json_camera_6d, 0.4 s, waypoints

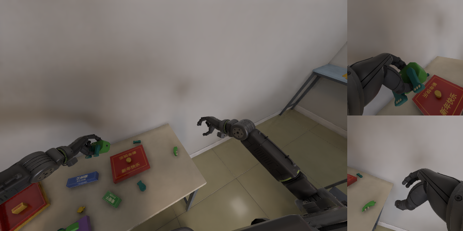R 146 69 652, -45 55 70, -32 -84 44, 44, tips 13 11 104, 20 68 106, 5 68 105, -8 34 55, -18 33 50. L -345 142 575, 36 42 83, 9 87 -48, 43, tips 13 -13 105, 19 -69 106, 5 -69 106, -7 -26 66, -16 -28 65. Base. Camera 745, 0 -72 -70
{"right": {"position": [0.146, 0.069, 0.652], "rotation": [-0.832, 0.024, -0.554, -0.320, -0.837, 0.443], "gripper": 0.044, "thumb": [0.013, 0.011, 0.104], "index": [0.020, 0.068, 0.106], "middle": [0.005, 0.068, 0.105], "ring": [-0.008, 0.034, 0.055], "little": [-0.018, 0.033, 0.050]}, "left": {"position": [-0.345, 0.142, 0.575], "rotation": [0.928, -0.250, -0.275, 0.091, 0.870, -0.484], "gripper": 0.043, "thumb": [0.013, -0.013, 0.105], "index": [0.019, -0.069, 0.106], "middle": [0.005, -0.069, 0.106], "ring": [-0.007, -0.026, 0.066], "little": [-0.016, -0.028, 0.065]}, "base": [0.000, 0.000, 0.000]}

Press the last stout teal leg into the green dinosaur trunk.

{"right": {"position": [0.147, 0.069, 0.652], "rotation": [-0.832, 0.023, -0.555, -0.319, -0.838, 0.443], "gripper": 0.045, "thumb": [0.013, 0.010, 0.104], "index": [0.020, 0.068, 0.105], "middle": [0.005, 0.068, 0.105], "ring": [-0.008, 0.034, 0.055], "little": [-0.017, 0.033, 0.049]}, "left": {"position": [-0.334, 0.152, 0.580], "rotation": [0.939, -0.197, -0.283, 0.030, 0.865, -0.501], "gripper": 0.028, "thumb": [0.017, -0.054, 0.089], "index": [0.018, -0.045, 0.100], "middle": [0.005, -0.045, 0.098], "ring": [-0.007, -0.026, 0.066], "little": [-0.015, -0.028, 0.065]}, "base": [0.000, 0.000, 0.000]}
